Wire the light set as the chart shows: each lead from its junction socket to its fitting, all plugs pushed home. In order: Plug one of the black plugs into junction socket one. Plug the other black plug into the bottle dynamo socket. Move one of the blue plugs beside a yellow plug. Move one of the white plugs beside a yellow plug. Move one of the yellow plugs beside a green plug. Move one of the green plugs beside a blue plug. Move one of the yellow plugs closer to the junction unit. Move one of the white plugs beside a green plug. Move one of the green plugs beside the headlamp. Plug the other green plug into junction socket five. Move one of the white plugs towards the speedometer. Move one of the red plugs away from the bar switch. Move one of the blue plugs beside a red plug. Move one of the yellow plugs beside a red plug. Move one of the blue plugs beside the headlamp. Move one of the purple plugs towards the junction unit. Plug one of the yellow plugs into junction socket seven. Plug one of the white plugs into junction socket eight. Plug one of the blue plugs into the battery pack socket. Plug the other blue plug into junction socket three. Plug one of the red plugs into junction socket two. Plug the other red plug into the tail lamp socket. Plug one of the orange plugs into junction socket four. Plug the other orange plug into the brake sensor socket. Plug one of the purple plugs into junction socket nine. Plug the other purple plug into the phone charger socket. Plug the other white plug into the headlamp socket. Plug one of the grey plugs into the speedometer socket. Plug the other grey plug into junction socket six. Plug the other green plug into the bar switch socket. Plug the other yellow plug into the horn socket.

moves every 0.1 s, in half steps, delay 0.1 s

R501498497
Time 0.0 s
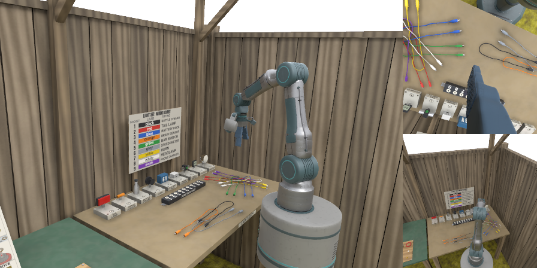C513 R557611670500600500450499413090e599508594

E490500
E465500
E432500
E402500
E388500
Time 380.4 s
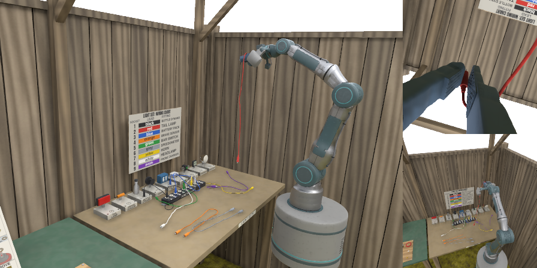C513 R553493684427526563435500424010e660526589

hold
hold
hold
hold
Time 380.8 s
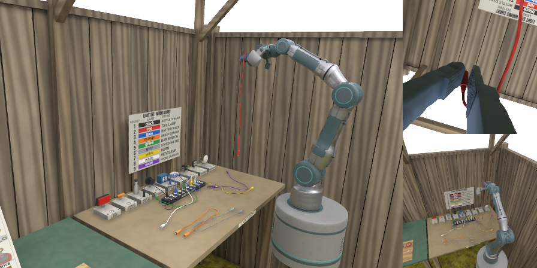C513 R553493684427526563435500424010e660526589

hold
hold
hold
hold
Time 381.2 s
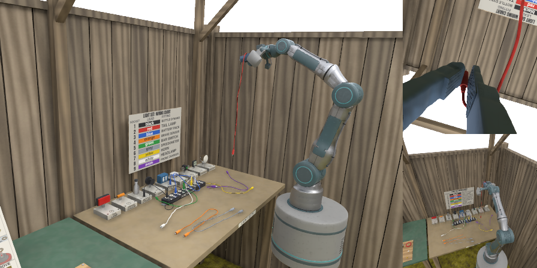C513 R553493684427526563435500424010e660526589

hold
hold
hold
hold
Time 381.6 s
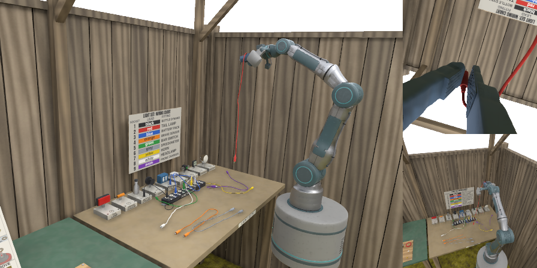C513 R553493684427526563435500424010e660526589

hold
hold
hold
hold
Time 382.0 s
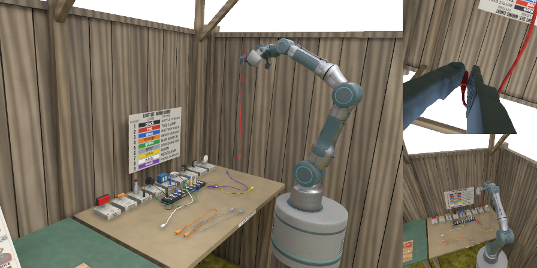C513 R553493684427526563435500424010e660526589

hold
hold
hold
hold
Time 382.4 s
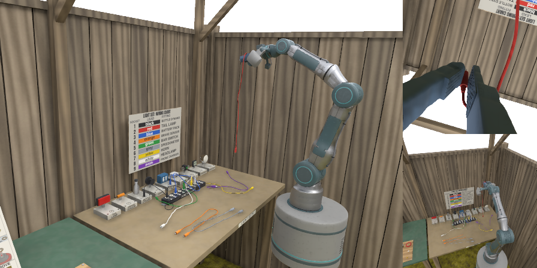C513 R553493684427526563435500424010e660526589

hold
hold
hold
hold
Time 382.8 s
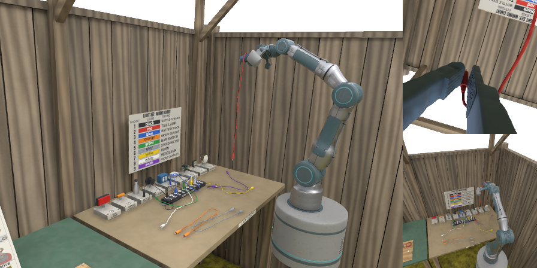C513 R553493684427526563435500424010e660526589

hold
hold
hold
hold
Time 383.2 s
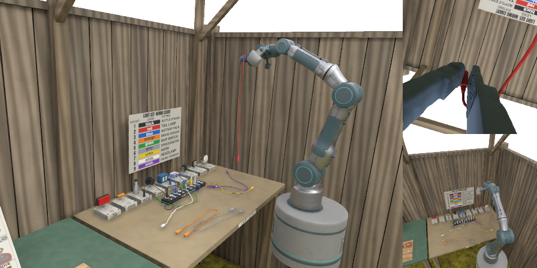C513 R553493684427526563435500424010e660526589

hold
hold
hold
hold
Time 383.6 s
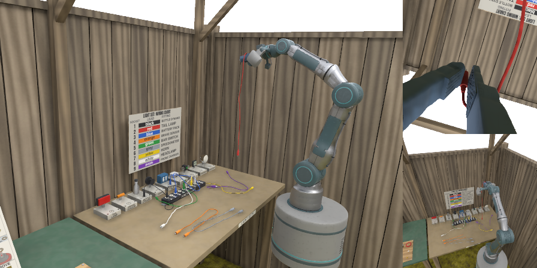C513 R553493684427526563435500424010e660526589

hold
hold
hold
hold
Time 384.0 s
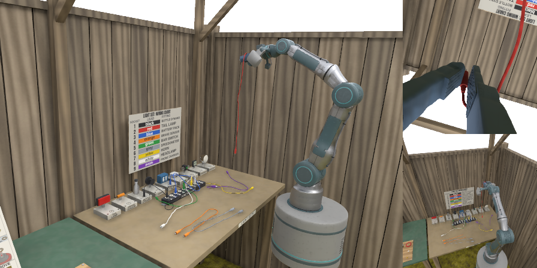C513 R553493684427526563435500424010e660526589

hold
hold
hold
hold
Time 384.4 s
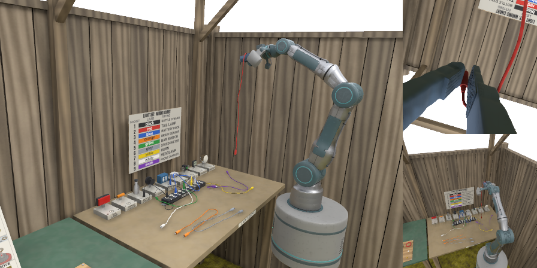C513 R553493684427526563435500424010e660526589

hold
hold
hold
hold
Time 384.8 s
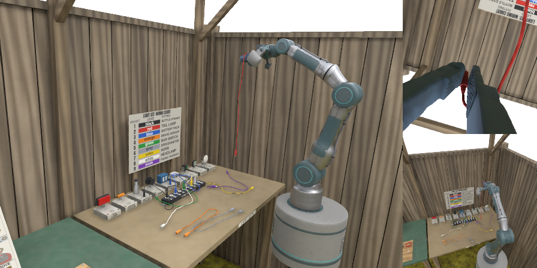C513 R553493684427526563435500424010e660526589

hold
hold
hold
hold
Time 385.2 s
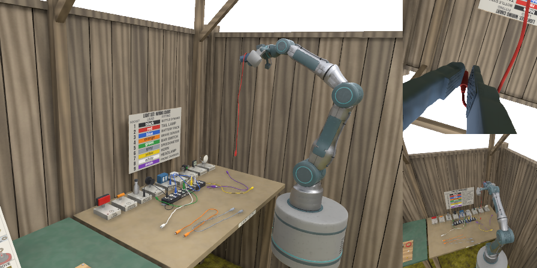C513 R553493684427526563435500424010e660526589

hold
hold
hold
hold
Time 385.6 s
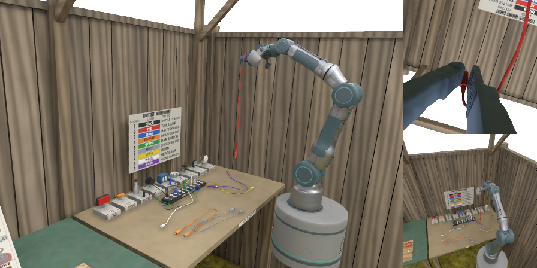C513 R553493684427526563435500424010e660526589

hold
hold
hold
hold
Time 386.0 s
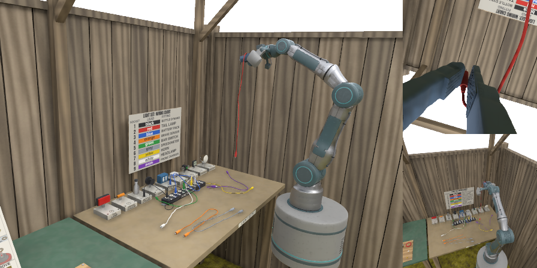C513 R553493684427526563435500424010e660526589

hold
hold
hold
hold
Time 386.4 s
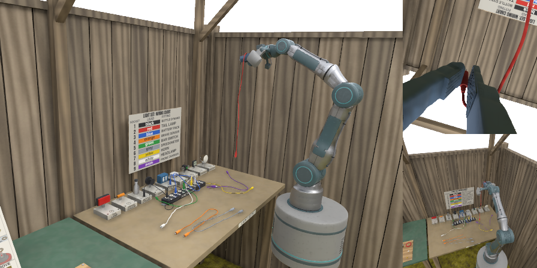C513 R553493684427526563435500424010e660526589

hold
hold
hold
hold
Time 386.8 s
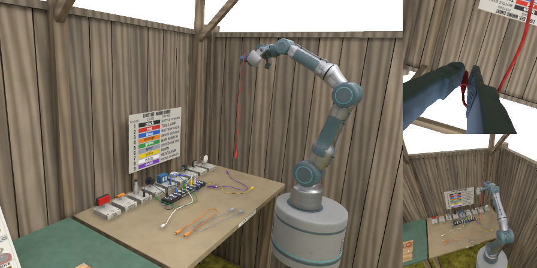C513 R553493684427526563435500424010e660526589

hold
hold
hold
hold
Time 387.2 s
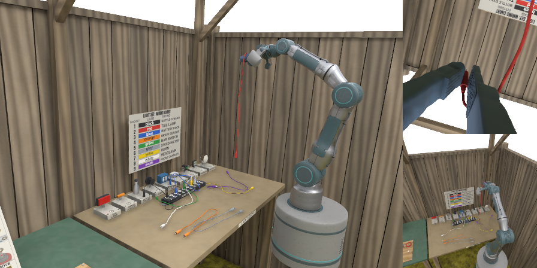C513 R553493684427526563435500424010e660526589

hold
hold
hold
hold
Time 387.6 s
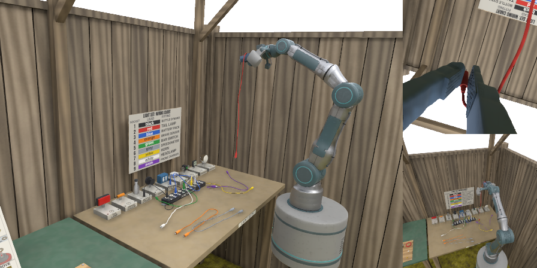C513 R553493684427526563435500424010e660526589

hold
hold
hold
hold
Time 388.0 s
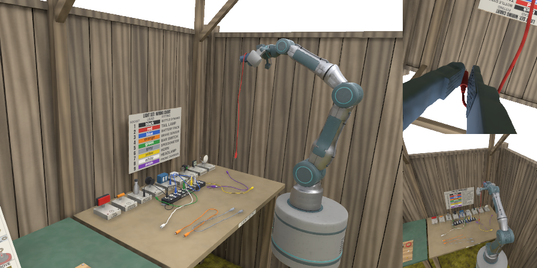C513 R553493684427526563435500424010e660526589

hold
hold
hold
hold
R512520492499500498500
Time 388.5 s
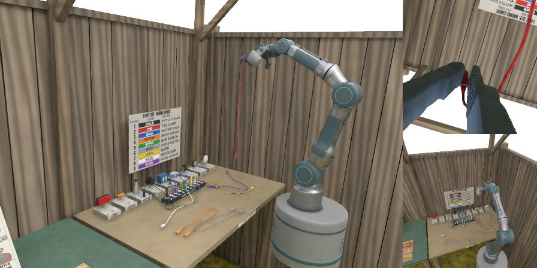C513 R553493684427526563435500424010e660526589

R524544485496500495500
R537568476495498494500
R545584473492498491500
R549594472492498491500
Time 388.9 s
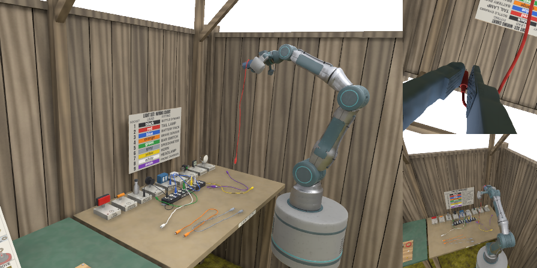C513 R558504681427530561436500423010e664528584

R549598472491498489500
R550598472490498490500
R545598473490500490500
R534596472490500490500
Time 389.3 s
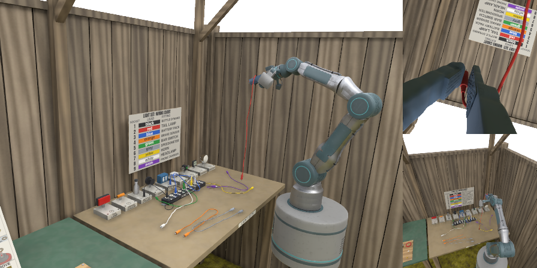C513 R568525675428538558437500422010e671535571

R517594470490498488500
R489588468490498488500
R461586467491498489500
R442582467491496492500
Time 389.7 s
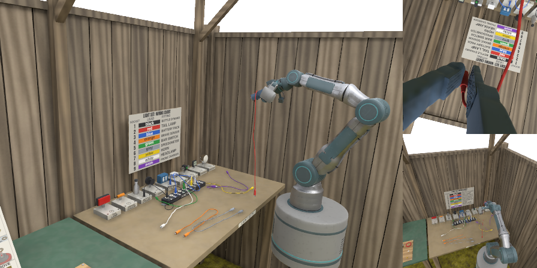C513 R569545668431547555437499422010e678539568

R433582464491496492500
R430580461490496490500
R431580461491496492500
R432582462491498492500
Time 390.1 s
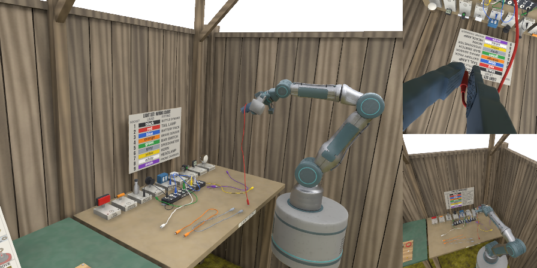C513 R556562661434555551438499421010e684536586

R432582461491498492500
R432580461491496492500
R433580463491496492500
R434582470490498493500
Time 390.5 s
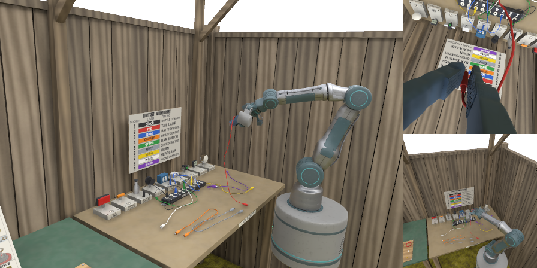C513 R541580653437562547439498421010e675529600

R433582478488498491500
R430582488491496492500
R430580493491496492500
R430580497491498492500
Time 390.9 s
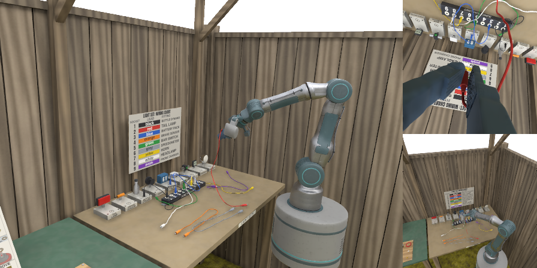C513 R526598650440569542440497420010e656523606

R429580498491498492500
R429580498491498492500
R432580498492496493500
R432580498492496493500
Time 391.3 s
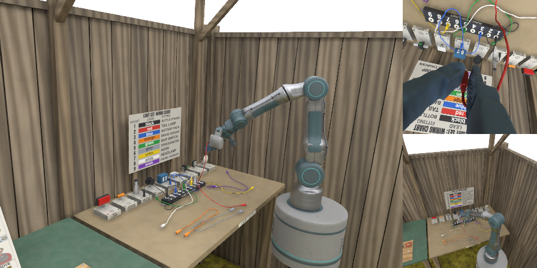C513 R510615649445575536441496420010e631522610

R430578499491498494500
R428578499490498493500
R431578500491498491500
R431578500493498493500
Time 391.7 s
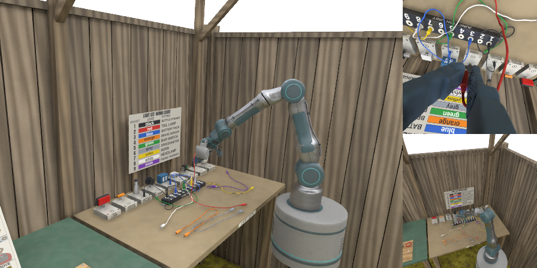C513 R495633649450581530442494419010e608526615

R431578499493498493500
R431578502493498493500
R431578506491498494500
R435578515491498494500
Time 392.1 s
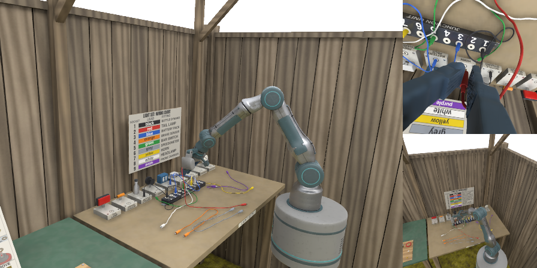C513 R480651649455586525442493419010e586536618

R441576524493498493500
R455572526493498493500
R470564523494498494500
R484554516495498496500
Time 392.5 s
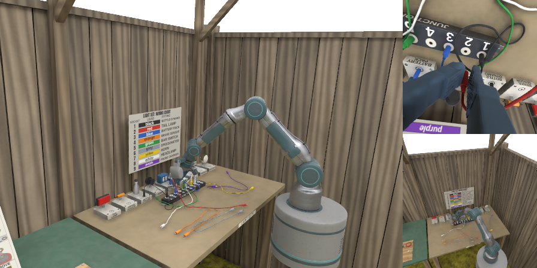C513 R468668653460590519443492418010e569550624

R493544507496498498500
R498532504
R501520502497500499500
R503508501
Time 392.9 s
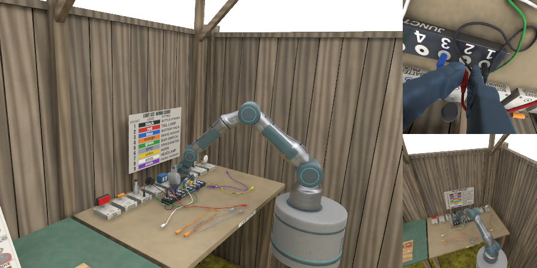C513 R466677655461591517444491418010e563557627

hold
hold
hold
hold
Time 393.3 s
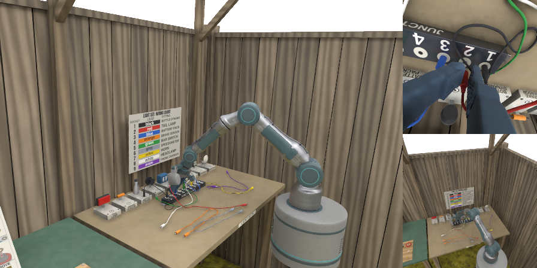C513 R466678655461591516443490418010e562558627

R503496501
R504494502
hold
hold
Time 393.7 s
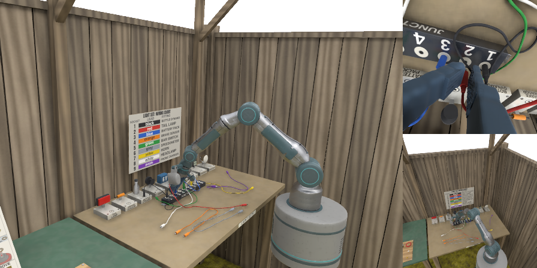C513 R466677655461591516443491418010e562558627

hold
hold
R501480502
R499460503
R496444505
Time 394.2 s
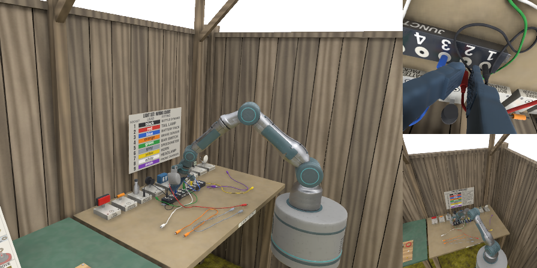C513 R466676655462591516443491418010e563557627

R491442508
R479456516502500499500
R469476522
R471506521
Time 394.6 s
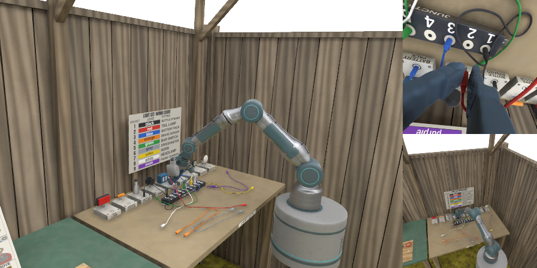C513 R463666657462591516443491418010e565554627

R481530515
R494546506
R508548497
R526536485
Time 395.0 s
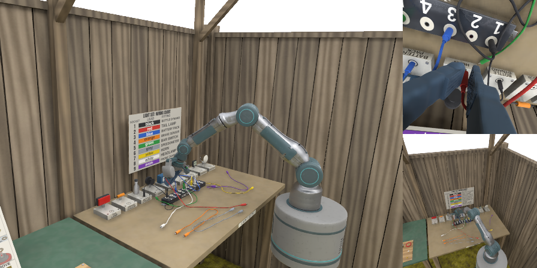C513 R458671660462591517443491418010e561560629

R537518476
R538506475
R530502480
R518498491
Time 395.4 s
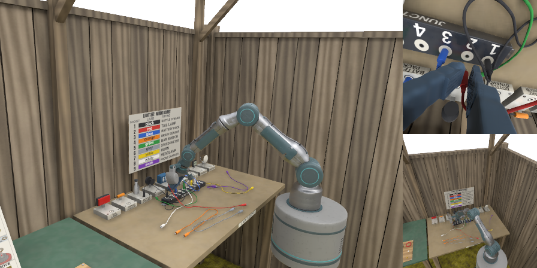C513 R464677656462591517443491418010e562558627

R508498497
hold
hold
hold
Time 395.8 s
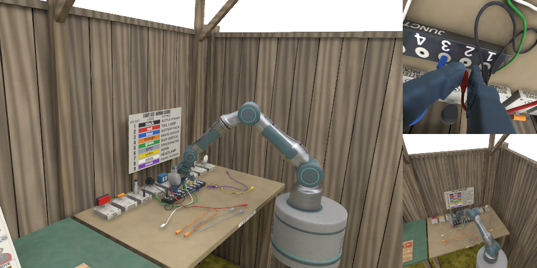C513 R466677655462591517443491418010e562557627

hold
hold
hold
R503502501
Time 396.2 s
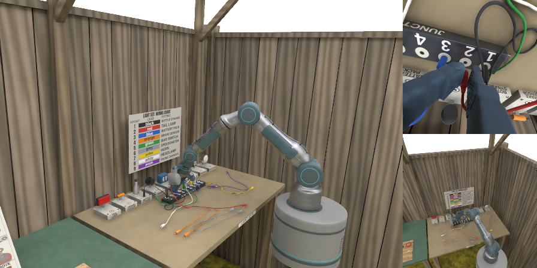C513 R466677655462591517443491418010e562557627

R503506501
R503508501
R504508499
R504508499
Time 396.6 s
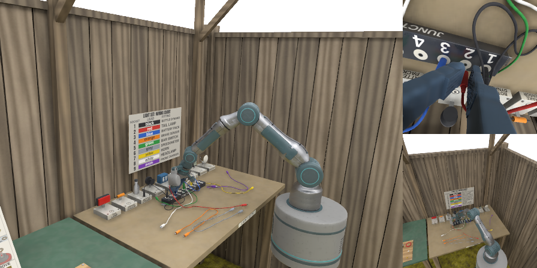C513 R466679655462591517443491418010e562558627

R503508501
R503508501497500499500
R503508501495500496500
R504508499496498493500
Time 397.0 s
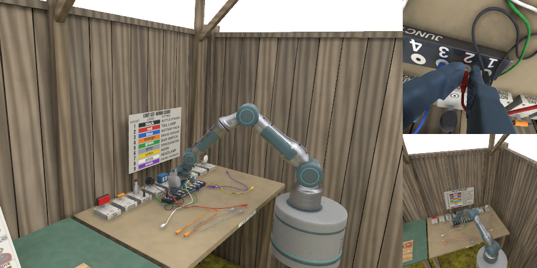C513 R466681655463591516443491418010e561559627

R504510499495498492500
R506514498494500490500
R508516497494500490500
R508518497
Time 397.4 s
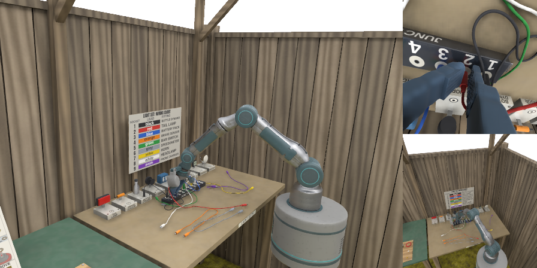C513 R466682655467594512443491418010e559561629

R508522497497500495500
R508524497
R509524499
R509528499
